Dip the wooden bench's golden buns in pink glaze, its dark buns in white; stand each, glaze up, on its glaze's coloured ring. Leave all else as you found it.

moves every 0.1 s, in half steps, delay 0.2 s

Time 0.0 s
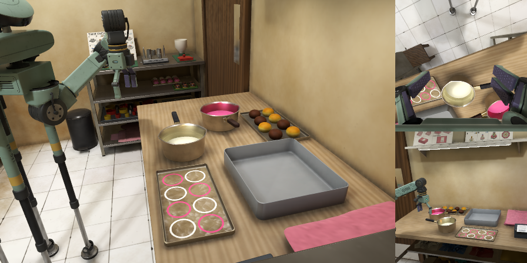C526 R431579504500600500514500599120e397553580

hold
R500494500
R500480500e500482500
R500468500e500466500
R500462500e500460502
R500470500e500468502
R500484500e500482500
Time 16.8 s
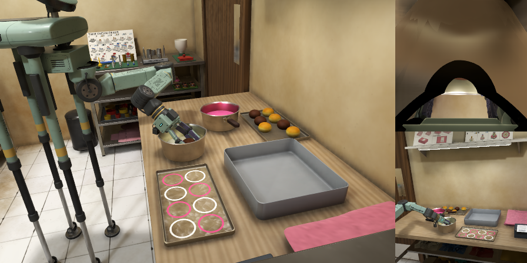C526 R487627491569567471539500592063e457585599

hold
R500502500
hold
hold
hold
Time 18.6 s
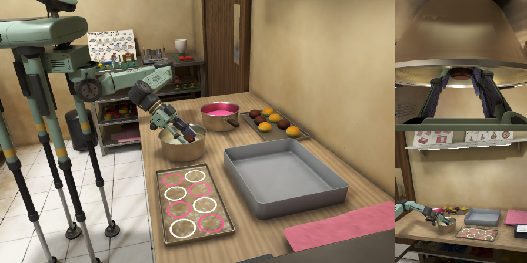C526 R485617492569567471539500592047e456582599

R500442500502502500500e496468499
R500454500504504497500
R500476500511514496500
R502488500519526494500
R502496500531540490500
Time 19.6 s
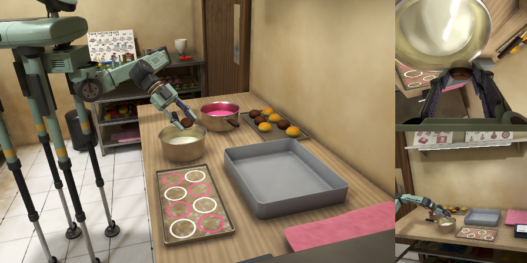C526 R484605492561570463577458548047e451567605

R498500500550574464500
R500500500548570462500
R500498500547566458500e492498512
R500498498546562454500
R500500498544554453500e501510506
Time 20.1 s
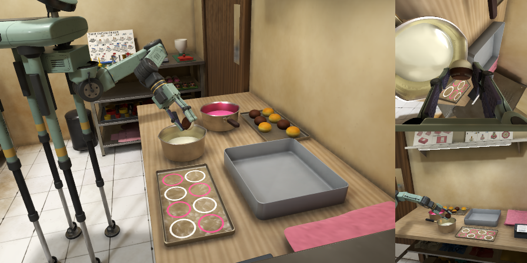C526 R484605492557569455562428468047e446561609

R501500496545550449500e502502500
R504500481543544449500e514508479
R509498464547536446500e527502452
R514498436549526446500e544500410
R520498413550520443500e551504372
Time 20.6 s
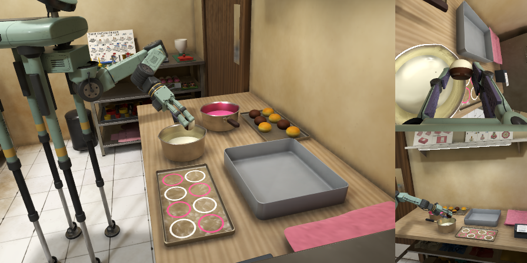C526 R486605486570557456498441420047e449562605

R522502394551512447500e547506340
R523510386550504452500e533508325
R518530393545498459500e518514330
R514552414535496471500e503518359
R511552441525496481500
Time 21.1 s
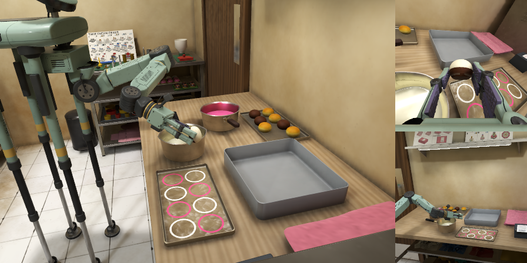C526 R491608460587540471475485404047e459564564

R508540466514498489500
R503524485
hold
R500502500500500500500
hold
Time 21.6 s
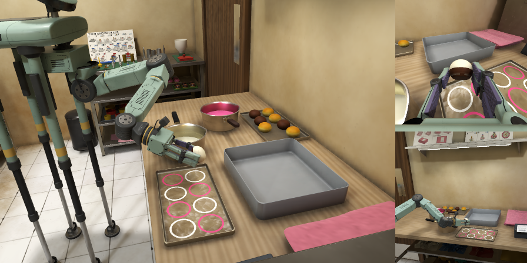C526 R493617451591535477476500403047e458568549

R500500500
hold
hold
R502514500
R504528501500498500500
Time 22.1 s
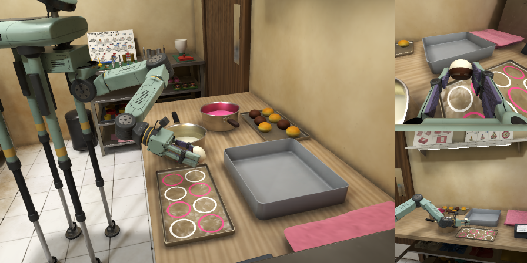C526 R493617451591534477476500403047e458568549

R508538500500494500500
R510540500500494500500
R510540500500494500500
R508534500
R504526499500498500500
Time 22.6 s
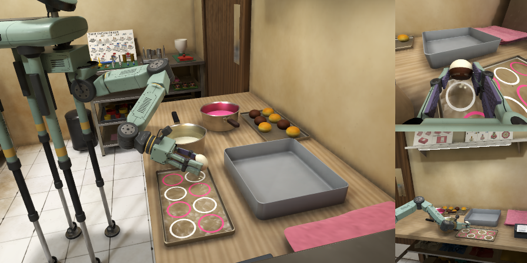C526 R495627451592535482480500402047e459574545

R500518500
hold
R500502500
hold
hold
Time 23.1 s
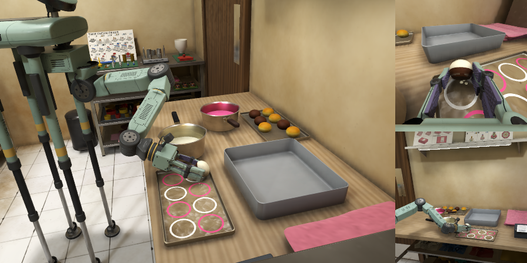C526 R496630451592534482481500402047e459577544

R500500500500500500514
hold
hold
hold
hold
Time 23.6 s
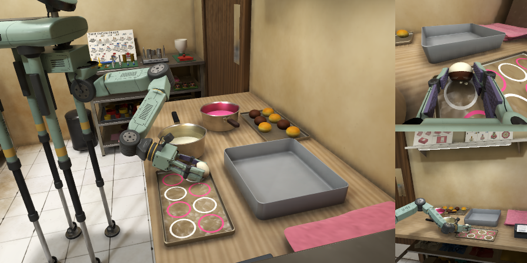C526 R496630451592534482481500402059e459577544

hold
hold
hold
R500484500e498486502
R500462500e497474507
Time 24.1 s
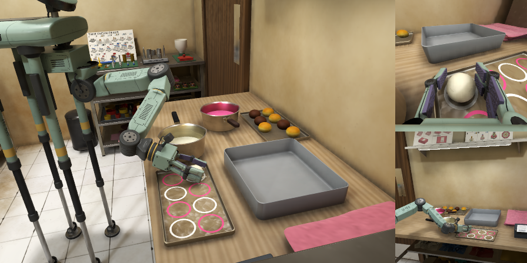C526 R496630451592535482481500402061e459577544

R500428500e494456511
R500400500e491444518
R500386500e487438519
R500386500500500500506e489452518
R500410500e495474515
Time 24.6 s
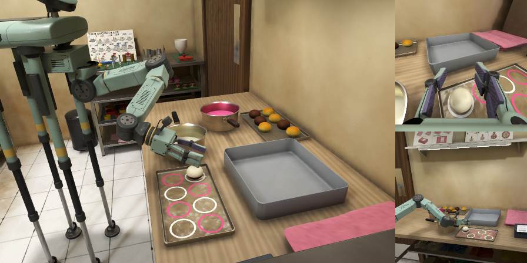C526 R496610451592535482481500402061e457565548

R503438506
R511472516500498500500e503502518
R520490531e512522530
R537500554498496502500e514522552
R549500572498494502500e510510571
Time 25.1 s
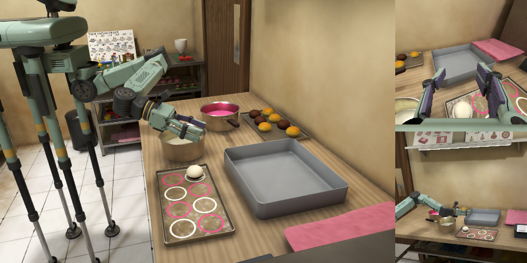C526 R498595455592535482481500402067e458563554

R558502591499494504500e503500589
R562502598497494507500
R564500602497492507500
R567500603499490506500
R567502605499490506500
